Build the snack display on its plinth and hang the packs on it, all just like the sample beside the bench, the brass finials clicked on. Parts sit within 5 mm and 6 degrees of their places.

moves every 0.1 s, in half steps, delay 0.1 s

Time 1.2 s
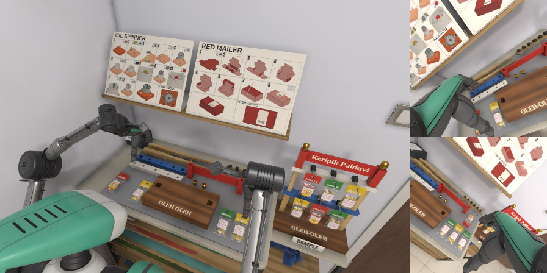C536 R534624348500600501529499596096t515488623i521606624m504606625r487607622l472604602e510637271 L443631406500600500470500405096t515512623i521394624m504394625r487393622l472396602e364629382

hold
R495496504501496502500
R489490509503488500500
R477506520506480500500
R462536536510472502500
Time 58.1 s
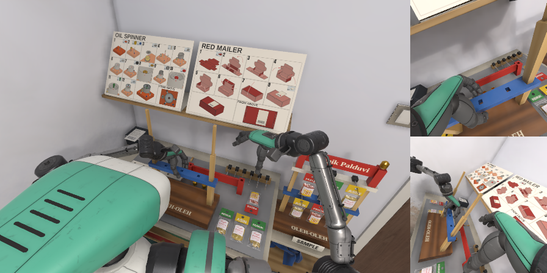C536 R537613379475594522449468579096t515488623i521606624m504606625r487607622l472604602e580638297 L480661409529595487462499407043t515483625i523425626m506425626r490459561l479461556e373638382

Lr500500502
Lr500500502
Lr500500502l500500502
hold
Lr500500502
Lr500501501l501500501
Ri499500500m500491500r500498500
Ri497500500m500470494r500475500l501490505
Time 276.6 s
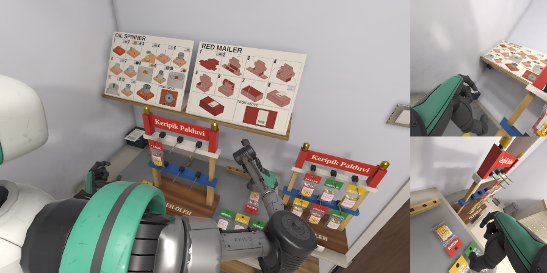C536 R561670394496600505600504492041t514508617i515585618m506544574r490541566l479539560e543607306 L415652399563517575570528435040t515490616i515415616m506456574r490460566l479461559e346652284

R517582562516530491500
R510584560519528491500
R503582556521526490500
R499564541517520493500
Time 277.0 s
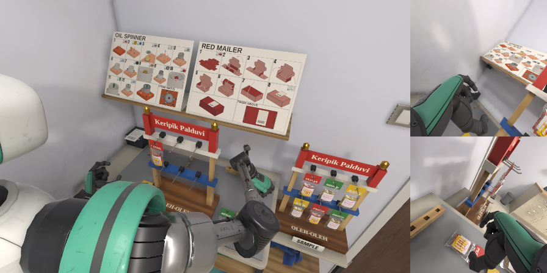C536 R565688407504599517596501471041t515509617i515585618m506544575r490541566l479539560e532619322 L415652399563517575570528435040t515490616i515415616m506456574r490460566l479461559e346652284

R497544524514514495500
R498522510509508498500
hold
hold
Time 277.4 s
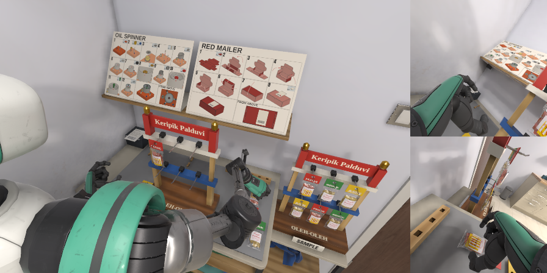C536 R564697412508597524593501463041t515509617i515585618m506544575r490541566l479539560e523624329 L415652399563517575570528435040t515490616i515415616m506456574r490460566l479461559e346652284

hold
R499518498500502497500
R499538496
R499540496
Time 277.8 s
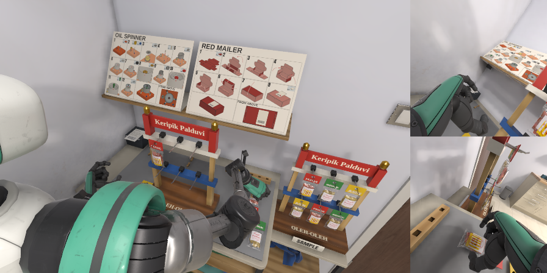C536 R564699412510597524592500462041t515509617i515585618m506544575r490541566l479539560e522624330 L415652399563517575570528435040t515490616i515415616m506456574r490460566l479461559e346652285

R499532498t500502497i500497496
R500522500t500505492i500495492
R500514500
R500510500t501505494i501496494
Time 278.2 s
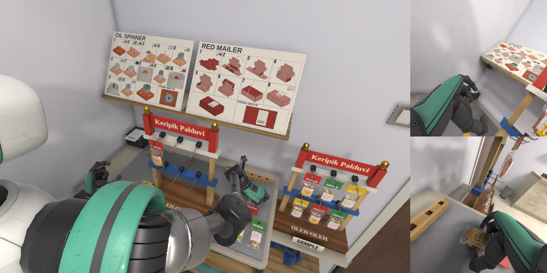C536 R564706411510597524592500462035t515512611i515581612m506544575r490541566l479539560e518626332 L415652399563517575570528435040t515490616i515415616m506456574r490460566l479461559e346652285

R500510500t501504497i501495497
R500506500t501505498
Rt500501500i500499500
R500504500t500503500i501496500m500500498r500500499l500500499
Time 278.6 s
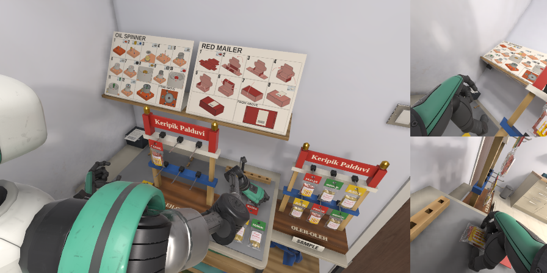C536 R564707411510597524592500462031t516515608i516579608m506544575r490541566l479539560e517627333 L415652399563517575570528435040t515490616i515415616m506456574r490460566l479461559e346652285

Rt500504500m500500497r500500497l500500497
Rt500504499m500500497
Rm500500497r500500497l500500497
R500500500m500500497r500500497
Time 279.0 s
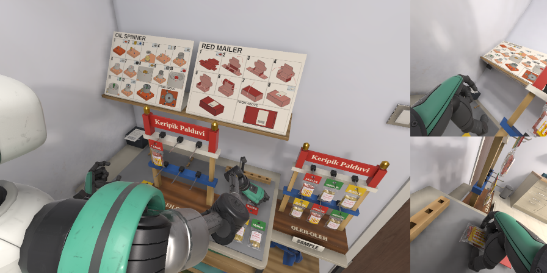C536 R564707411510597524592500462031t516515608i516579608m506544572r490540563l479539557e517627333 L415652399563517575570528435040t515490616i515415616m506456574r490460566l479461559e346652285

R500482500
R500456497499498498500m500500497r500501498l500501498
R509428489496492493500t500505500i500495499r500501498e554478461
R517408480492484485500t500505499i500494498m500500497r500501498l500501498
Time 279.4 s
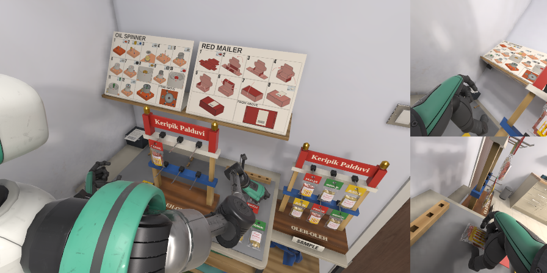C536 R564701411511597523593498463030t516516608i516578609m506544568r490541560l479540555e520626331 L415652399563517575570528435040t515490616i515415616m506456574r490460566l479461559e346652285

R531408465489478481500
R540420452486476478500t500506499i501493498m500500497r500501498l500501498
R546436444485476476500
R547446438483474475500
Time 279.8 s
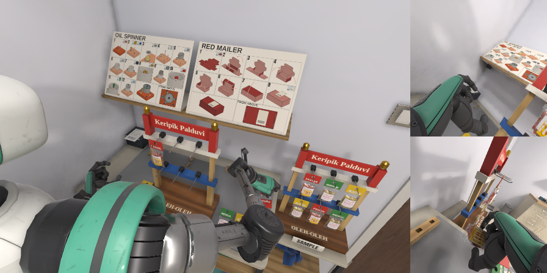C536 R572682402523596518596481479030t516516608i516578609m506544565r490542558l478541553e533619318 L415652399563517575570528435040t515490616i515415616m506456574r490460566l479461559e346652284

R543456436485474476500m500501498r499501498l500501499
R537464439485476476500
R531470438485476476500
R525474441485474476500
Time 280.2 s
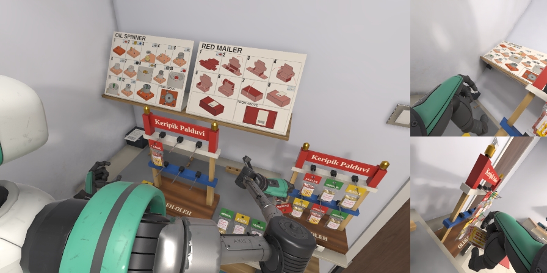C536 R581673389538592512593462500031t516516608i516578609m506545563r490543556l478542551e543609304 L415652399563517575570528435040t515490616i515415616m506456574r490460566l479461559e346652285

R518478442485474476500
R512480444486476475500
R506484447486476475500
R502486451487474476500
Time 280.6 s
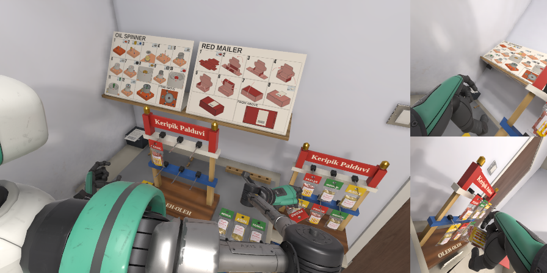C536 R586668376552585511582447522031t516516608i516578609m506545563r490543556l478542551e547597293 L415652399563517575570528435040t515490616i515415616m506456574r490460566l479461559e346652285

R496488453487474476500
R489490454487474476500
R482492458487474476500
R477494462487474476500
